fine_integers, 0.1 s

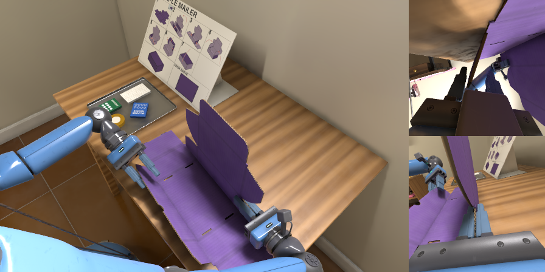R 513 -164 60, 10 99 -12, 99 -10 -1, 6. L 366 50 56, 11 -90 -42, 90 -9 44, 40. Base. Camera 203 -388 774, 41 49 -77, 76 -64 0
51322,-16422,5981,-13767,-12347,-12170,615,36645,5048,5642,17031,11562,-5976,3975,0,0,0

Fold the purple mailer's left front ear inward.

51362,-16311,5686,-13978,-12599,-12046,0,36819,6670,5041,17047,11835,-5356,3975,2,6,3
